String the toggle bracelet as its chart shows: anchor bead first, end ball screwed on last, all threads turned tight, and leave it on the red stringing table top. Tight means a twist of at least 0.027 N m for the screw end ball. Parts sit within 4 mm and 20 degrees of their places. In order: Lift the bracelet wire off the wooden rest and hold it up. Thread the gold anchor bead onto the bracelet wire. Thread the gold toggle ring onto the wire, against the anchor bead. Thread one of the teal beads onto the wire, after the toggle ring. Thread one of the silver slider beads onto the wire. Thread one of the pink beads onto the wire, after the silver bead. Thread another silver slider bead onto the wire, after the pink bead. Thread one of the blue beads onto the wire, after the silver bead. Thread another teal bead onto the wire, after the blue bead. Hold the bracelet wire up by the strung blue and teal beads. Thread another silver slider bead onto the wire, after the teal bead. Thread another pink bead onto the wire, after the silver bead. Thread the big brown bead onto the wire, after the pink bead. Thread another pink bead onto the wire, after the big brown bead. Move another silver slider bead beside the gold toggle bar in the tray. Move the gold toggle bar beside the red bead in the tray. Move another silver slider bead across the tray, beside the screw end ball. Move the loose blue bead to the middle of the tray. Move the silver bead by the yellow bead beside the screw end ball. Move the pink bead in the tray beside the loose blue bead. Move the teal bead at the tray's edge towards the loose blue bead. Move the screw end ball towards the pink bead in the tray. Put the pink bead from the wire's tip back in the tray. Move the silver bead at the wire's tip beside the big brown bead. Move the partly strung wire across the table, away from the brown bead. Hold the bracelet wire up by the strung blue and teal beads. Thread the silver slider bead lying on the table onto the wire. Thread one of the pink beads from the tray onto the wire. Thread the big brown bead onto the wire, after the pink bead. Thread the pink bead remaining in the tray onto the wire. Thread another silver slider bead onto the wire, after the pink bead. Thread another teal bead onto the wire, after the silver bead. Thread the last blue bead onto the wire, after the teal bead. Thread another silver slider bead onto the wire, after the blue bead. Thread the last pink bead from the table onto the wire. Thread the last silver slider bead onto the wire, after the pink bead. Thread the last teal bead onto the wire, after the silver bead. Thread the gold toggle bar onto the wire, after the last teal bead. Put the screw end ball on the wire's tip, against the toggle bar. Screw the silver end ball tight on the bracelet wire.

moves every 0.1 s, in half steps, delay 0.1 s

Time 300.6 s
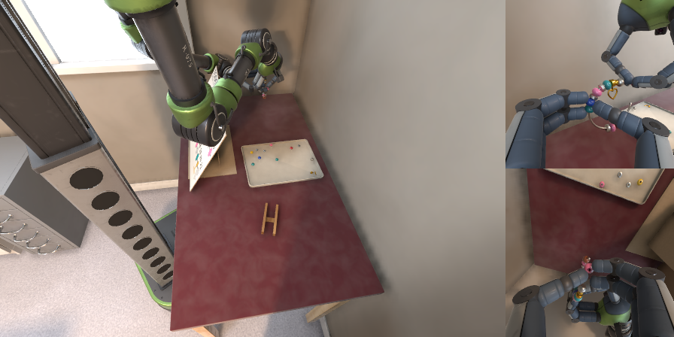C550 R515628461495597525416509447003t500489629i512511631m488507630e470589359 L514630479597495475477520405005t500512628i512490630m488490630e416584454

hold
hold
hold
hold
hold
hold
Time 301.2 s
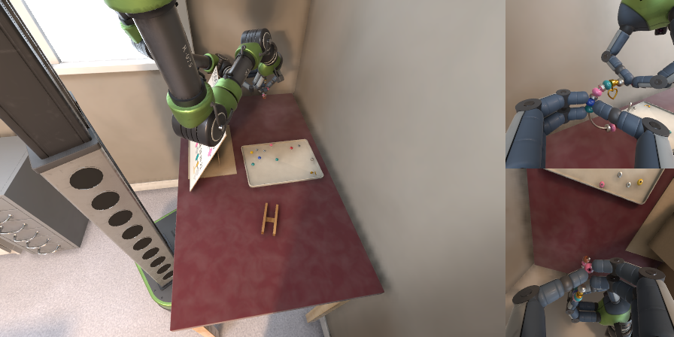C550 R515628461495597525416509447003t500489629i512511631m488507630e470589359 L514630479597495475477520405005t500512628i512490630m488490630e416584454

hold
hold
hold
hold
hold
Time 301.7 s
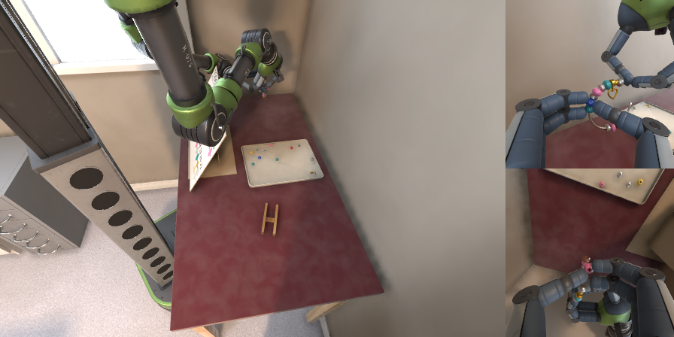C550 R515628461495597525416509447003t500489629i512511631m488507630e470589359 L514630479597495475477520405005t500512628i512490630m488490630e416584454

hold
hold
hold
hold
hold
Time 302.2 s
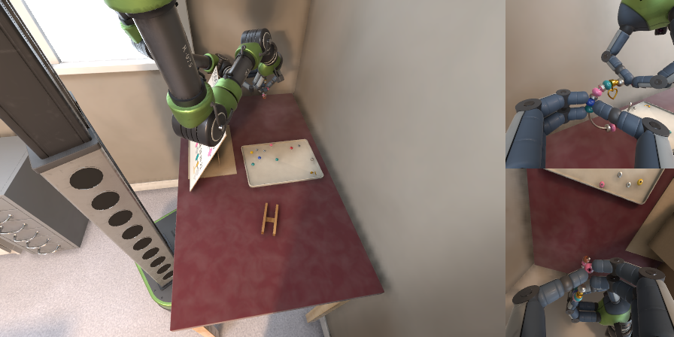C550 R515628461495597525416509447003t500489629i512511631m488507630e470589359 L514630479597495475477520405005t500512628i512490630m488490630e416584454

hold
hold
hold
hold
hold
